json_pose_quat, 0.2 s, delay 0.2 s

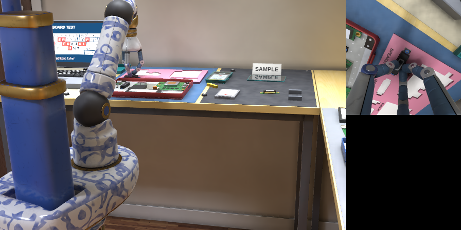R 557 198 831, -1 1 -100, 96 28 0, 5, tips 0 -18 146, 3 4 145, -8 4 143. Base. Camera -1002 -907 1261, 82 48 -31, 50 -87 -3
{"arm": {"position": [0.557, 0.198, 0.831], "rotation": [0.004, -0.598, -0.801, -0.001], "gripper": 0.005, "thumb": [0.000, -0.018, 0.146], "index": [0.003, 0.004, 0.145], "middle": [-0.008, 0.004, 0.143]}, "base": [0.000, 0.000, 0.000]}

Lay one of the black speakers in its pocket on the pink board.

{"arm": {"position": [0.557, 0.198, 0.827], "gripper": 0.000, "thumb": [0.000, -0.008, 0.140], "index": [-0.008, -0.004, 0.136], "middle": [0.002, -0.001, 0.138]}}
